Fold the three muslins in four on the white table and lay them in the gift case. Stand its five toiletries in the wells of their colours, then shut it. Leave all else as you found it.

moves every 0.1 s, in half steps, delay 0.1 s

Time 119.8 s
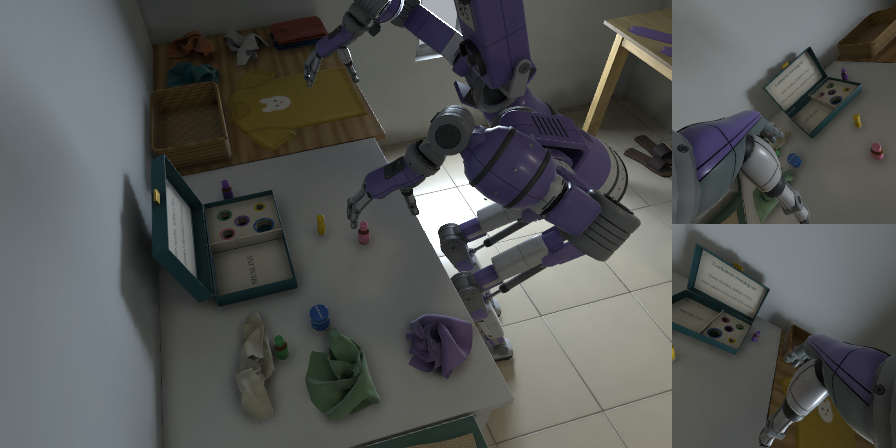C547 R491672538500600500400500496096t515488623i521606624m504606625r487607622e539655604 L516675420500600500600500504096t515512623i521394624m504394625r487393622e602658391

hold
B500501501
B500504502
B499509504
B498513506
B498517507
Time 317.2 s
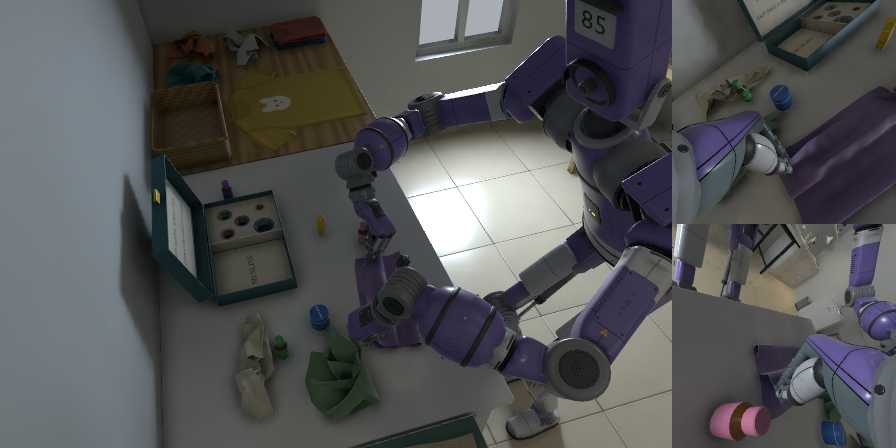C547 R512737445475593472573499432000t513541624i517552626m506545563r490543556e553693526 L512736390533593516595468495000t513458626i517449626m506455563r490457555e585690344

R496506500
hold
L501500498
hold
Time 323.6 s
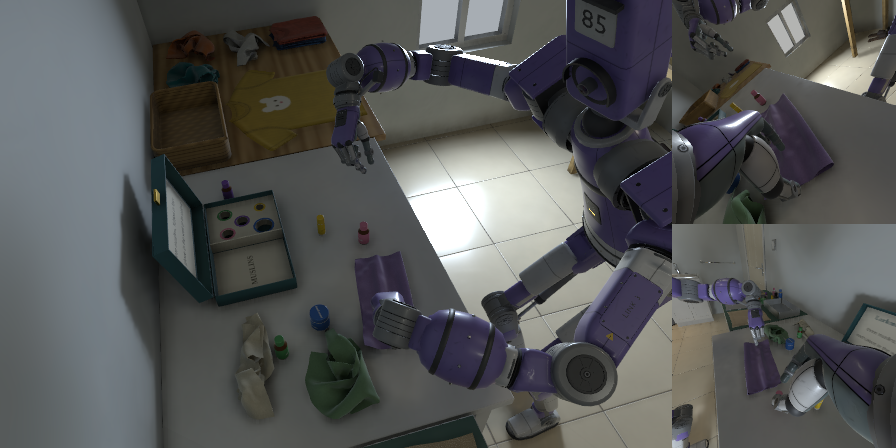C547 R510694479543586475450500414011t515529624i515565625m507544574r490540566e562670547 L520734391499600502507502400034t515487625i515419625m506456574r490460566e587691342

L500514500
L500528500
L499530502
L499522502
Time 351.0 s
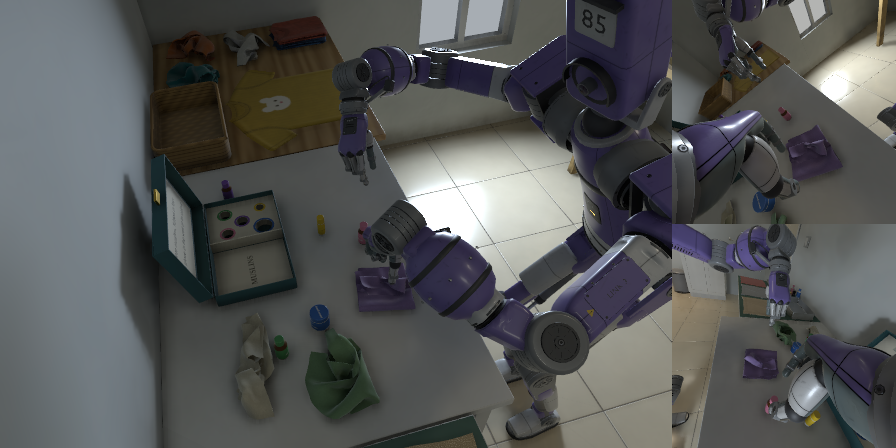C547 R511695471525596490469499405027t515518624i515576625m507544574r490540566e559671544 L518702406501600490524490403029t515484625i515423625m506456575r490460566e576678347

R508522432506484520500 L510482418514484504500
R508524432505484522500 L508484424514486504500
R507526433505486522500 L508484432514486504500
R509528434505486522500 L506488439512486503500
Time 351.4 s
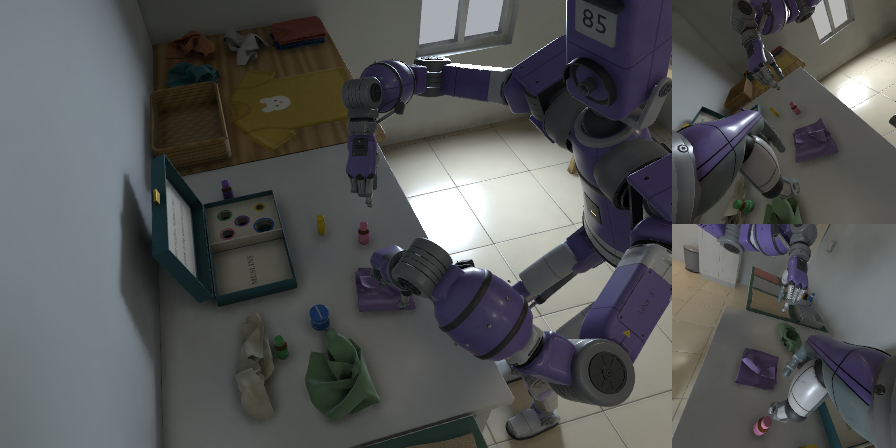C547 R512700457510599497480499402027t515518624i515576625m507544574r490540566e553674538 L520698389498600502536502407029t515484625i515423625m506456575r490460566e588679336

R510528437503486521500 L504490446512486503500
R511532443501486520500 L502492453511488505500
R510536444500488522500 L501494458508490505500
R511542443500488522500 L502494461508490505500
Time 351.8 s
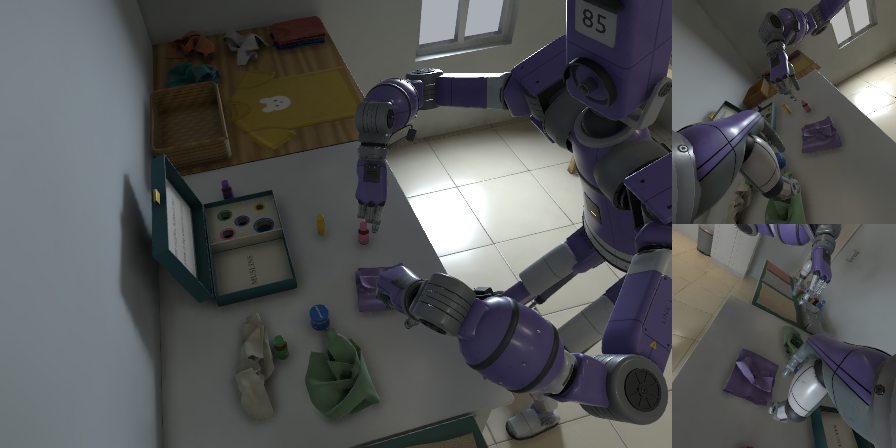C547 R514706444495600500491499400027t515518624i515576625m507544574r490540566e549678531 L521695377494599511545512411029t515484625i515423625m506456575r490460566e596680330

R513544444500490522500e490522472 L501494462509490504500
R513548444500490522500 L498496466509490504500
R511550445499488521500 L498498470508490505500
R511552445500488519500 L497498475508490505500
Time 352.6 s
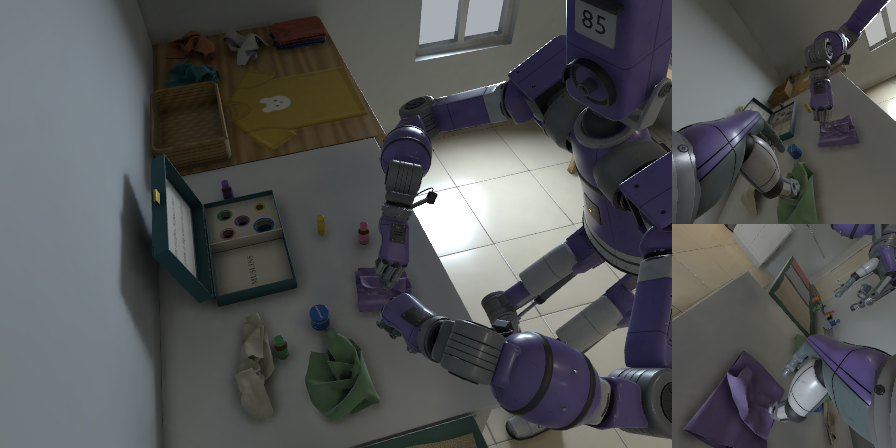C547 R518726421466594498507500400027t515518624i515576625m507544574r490540566e546691517 L520693364485597521555526421029t515484625i515423625m506456575r490460566e605682326

hold
hold
hold
R503514485504500500500t500501500i500499500
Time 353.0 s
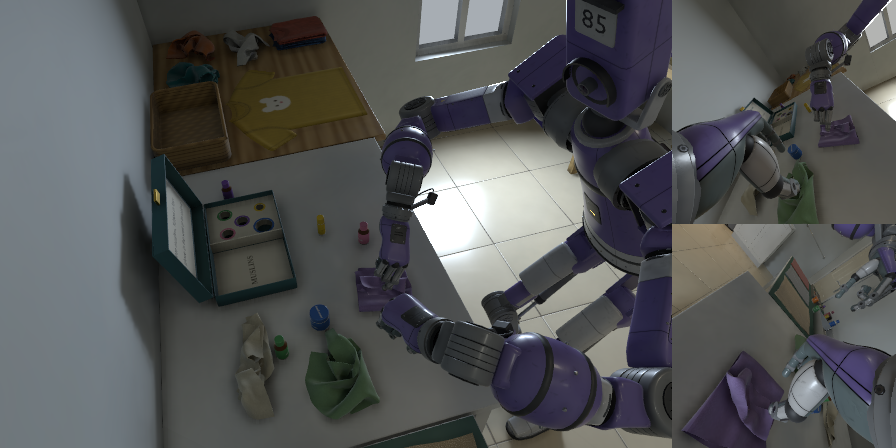C547 R518726421466594497507499400027t515518624i515576625m507544574r490540566e546691517 L520694364485597521555526421029t515484625i515423625m506456575r490460566e606681326

R504526472511500502500t500506499i500495499m500500499r500500499
R503528466512500500500t500503500i500498500m499500500
R503526469512500500500i500498500
R504524476511500502500t500505500i500495500m500500499r500500499
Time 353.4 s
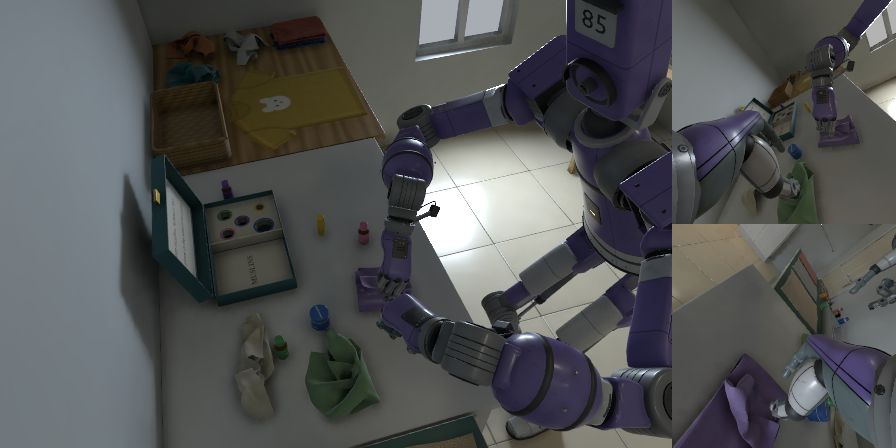C547 R518731415466594504507506400022t515521624i515573625m506544574r490540566e545693510 L520694364485597521555526421029t515484625i515423625m506456575r490460566e606681326

R505522482511500502500t500500501i500499500m500500501r500500501
R503520488509500501500t500505499i500495499m500500499r500500499
R502518494506500502500t500498500i500501500m500500501r500500501
R500516500
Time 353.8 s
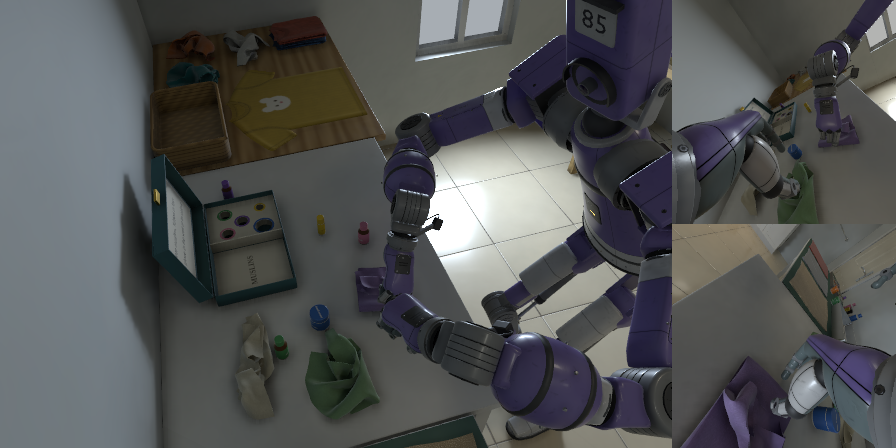C547 R519736412465593511507514401017t515525624i515569625m506543573r490540565e543694503 L520694364485597521555526421029t515484625i515423625m506456575r490460566e606681326

R500516500
R500514500
R500512500
R500512500
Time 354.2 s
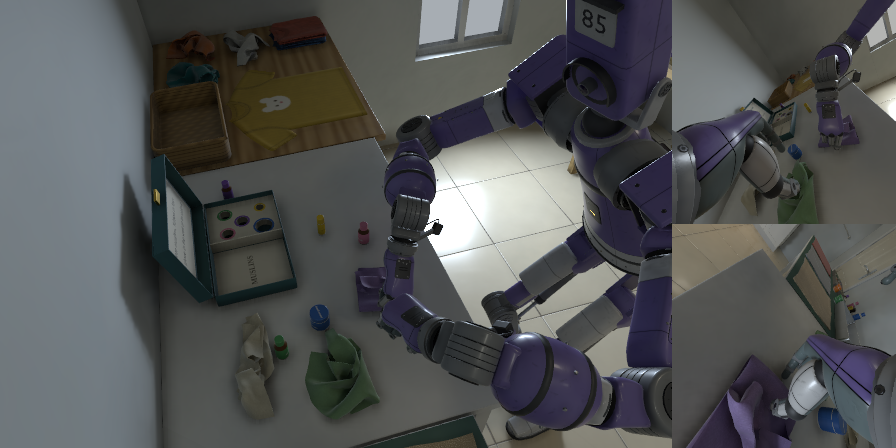C547 R519739412464593511507514401021t515522624i515571625m506543574r490540566e544695503 L520694364485597521555526421029t515484625i515423625m506456575r490460566e606681326

R500510500
R500508500501500498500
Ri500502501
R501506503
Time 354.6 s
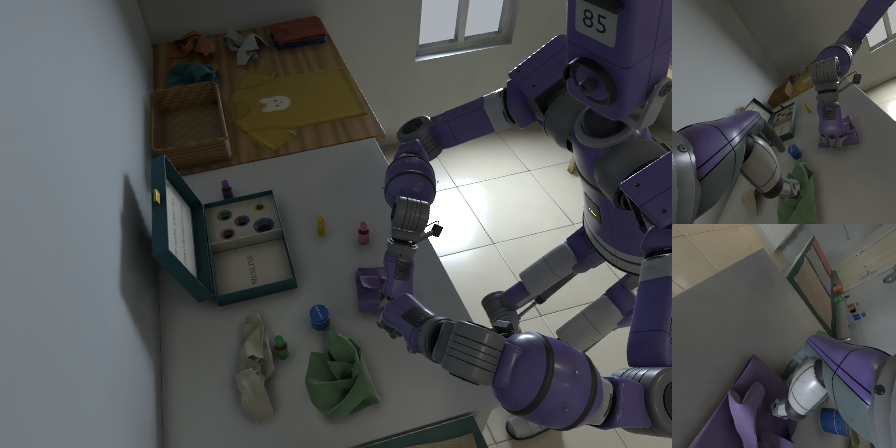C547 R519740412465593511507514401020t515522624i515570625m506543574r490540566e544696503 L520693365485597521555526421029t515484625i515423625m506456575r490460566e606681326

Ri500503501
Rt500502500i500499500
Rt500505500i500496500
hold
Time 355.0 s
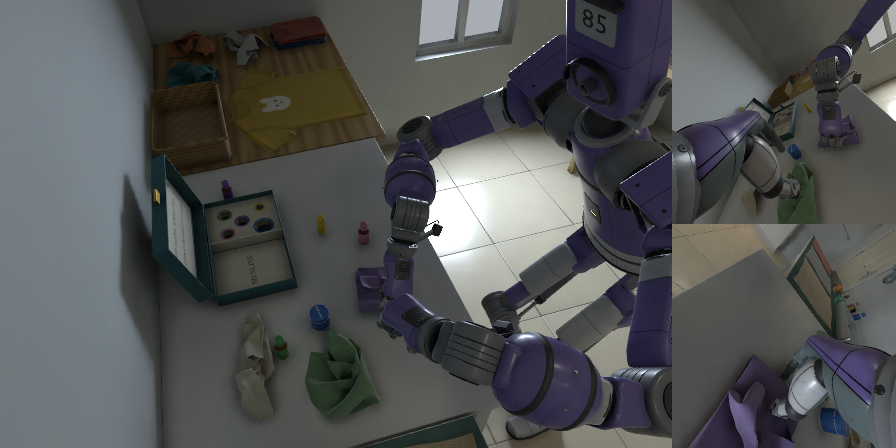C547 R519740412465593510507514401019t515523624i515570625m506543574r490540566e544696503 L520694365485597521555526421029t515484625i515423625m506456575r490460566e606681326

Rt500504500i500496500
Rt500504500i501495500
Rt500501500i501498500
Rt500505499i501493499m500500499r500500499
Rt501509498i502489498m500500497r500500497
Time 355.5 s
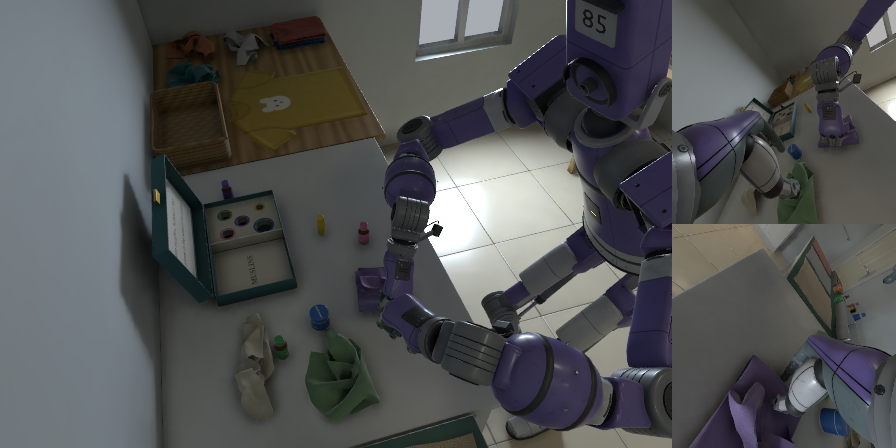C547 R519740412465593510507514401012t515529624i515567625m506543574r490540566e544696503 L520694364485597521555526421029t515484625i515423625m506456575r490460566e606681326

Rt501510497i502488497m500500497
Rt500508498i501492498m500500497r500500497
Rt500504499m500500497r500500497
Rt499498501i499502501m500500497r500500497
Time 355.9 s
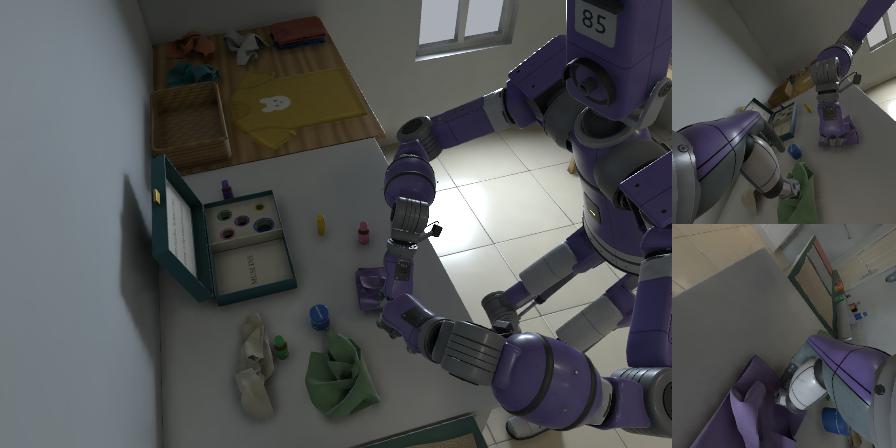C547 R519741412465593511507514401000t516538622i517555623m506543571r490540563e545696503 L520694365485597521555526421029t515484625i515423625m506456575r490460566e606681326

Rt499496502i499504502m500500497r500500497
Rt500497501i500503501m500501498r500501498
Rt500499501
Rm500500501r500501501
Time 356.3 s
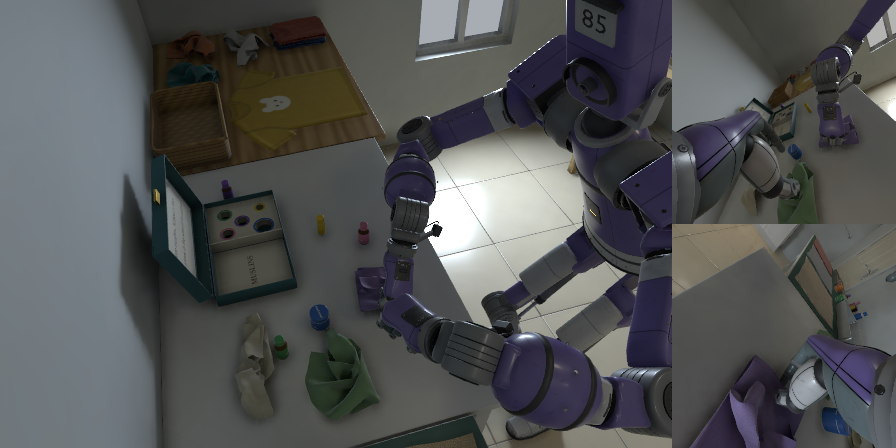C547 R519740412465593511507514401000t515535623i517556624m506544567r490541559e545696503 L520693365485597521555526421029t515484625i515423625m506456575r490460566e606681326

Rt500499500i499502501m500499502r500500502
Rt500499500i499503501m500499503r500500503
hold
Rt500499500i499504501m500500502r500499502
Rt500499501m500500502r500499502
Rt500501500i500502501m500500502
Rt501506498i501497499m500500501
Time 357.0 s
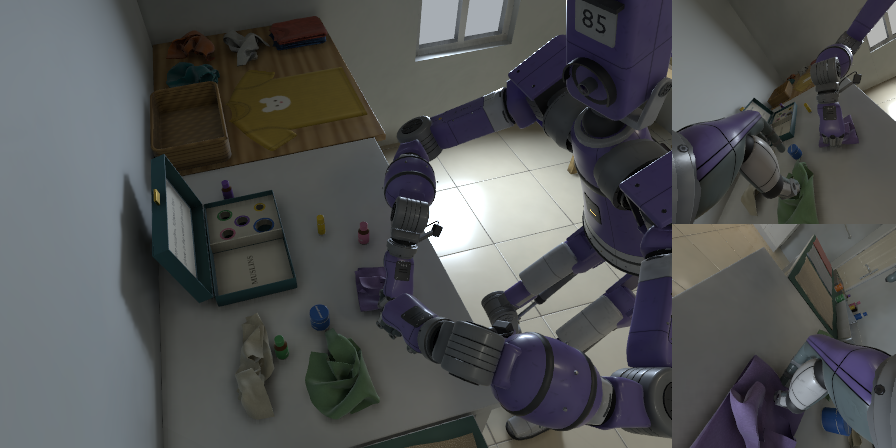C547 R519740412465593511507514401001t515534624i516557624m507543571r490540563e544696503 L520694365485597521555526421029t515484625i515423625m506456575r490460566e606681326

Rt501512496i501491497m500501498r500501498
Rt501514496i502488496m500500497r500500497
Rt501508498i501493498m500500497r500500497
Rt501506498i501495498m500500497r500500497
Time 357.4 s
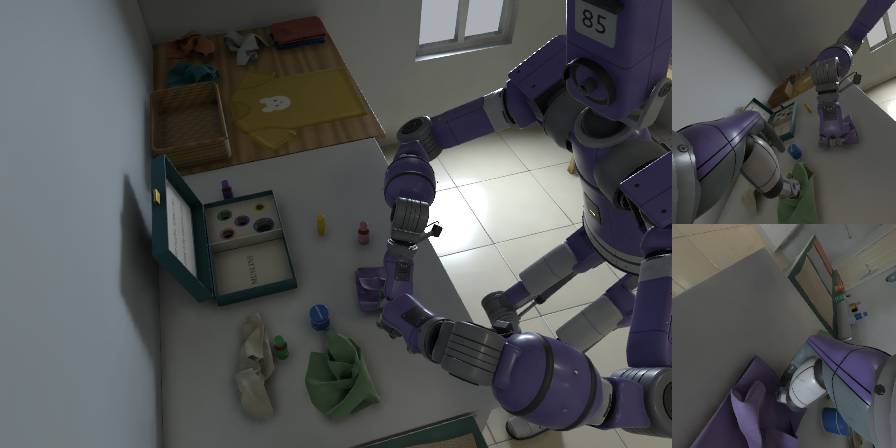C547 R519740412465593511507514401000t516540623i517554623m507543569r490541561e545696503 L520694364485597521555526421029t515484625i515423625m506456575r490460566e606681326

Rt501507498i501493498m500500497
Rt501508497i501492497m500500497r500501497
Rm500500497
Rt501510497i502491497r500501498
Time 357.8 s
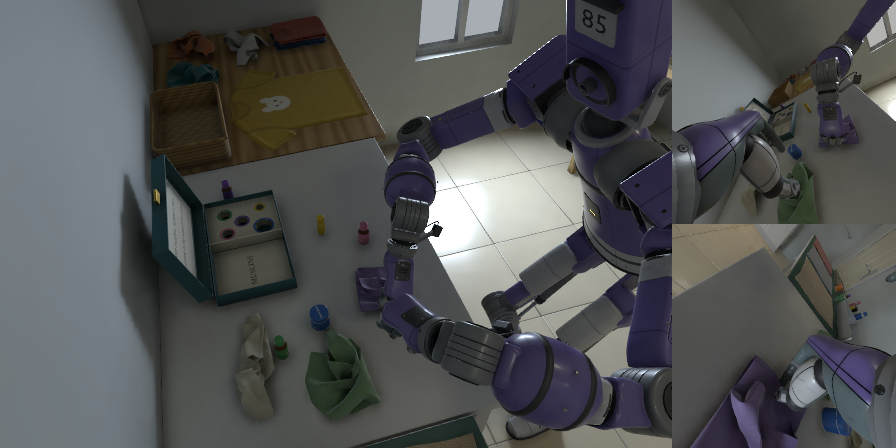C547 R519740412465593511507514401000t515539623i517554624m507544565r490541558e545696503 L520694364485597521555526421029t515484625i515423625m506456575r490460566e606681326

Rm500501498
Rr500501499
Rt501512495i502488495
Rt501513495
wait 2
R501496503
R501488503
R500480504t501511496i501490496
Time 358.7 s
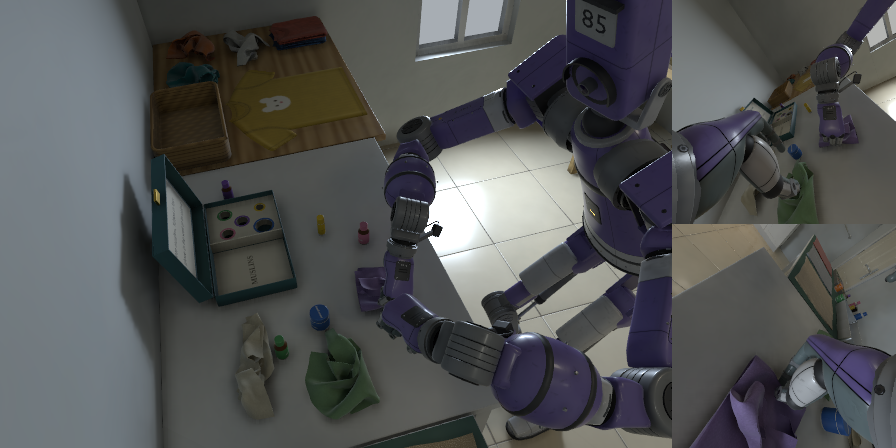C547 R519740412465593511507514401000t516540623i518554624m507545563r490543556e544696503 L520694364485597521555526421029t515484625i515423625m506456575r490460566e606681326

R500476507t500505498i500495498
R499474509t500504499i500497499
R496472509
R495466511
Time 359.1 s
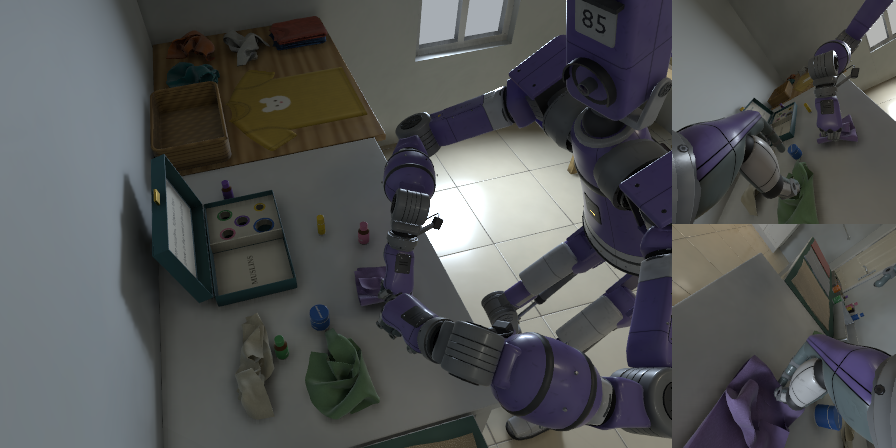C547 R519735414465593511507514401000t516539623i517554624m507545563r490543556e544694504 L520694365485597521555526421029t515484625i515423625m506456575r490460566e606681326

R496464514500498500500i500496499
R496462517e491474518
R495458518
R494454520498498499500
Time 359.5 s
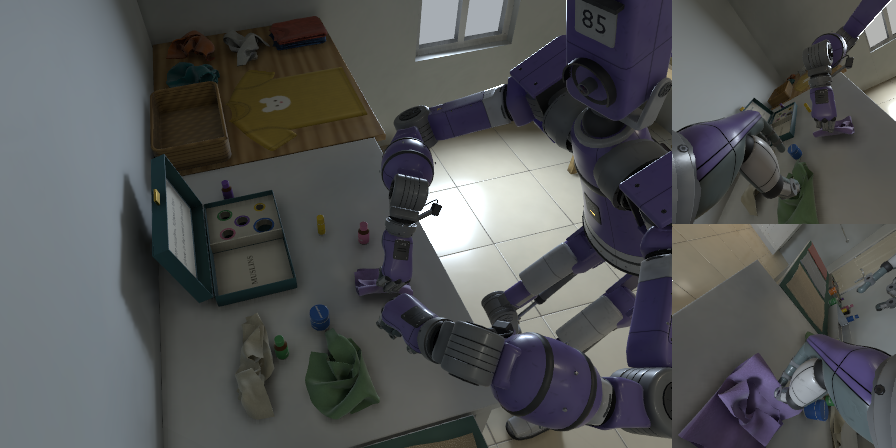C547 R518727417465593511508514401000t516539623i517554624m507545563r490543556e542690507 L520694364485597521555526421029t515484625i515423625m506456575r490460566e606681326

R494452520m500500501
R493450519500498500500
R490446520
R487444520500498500500
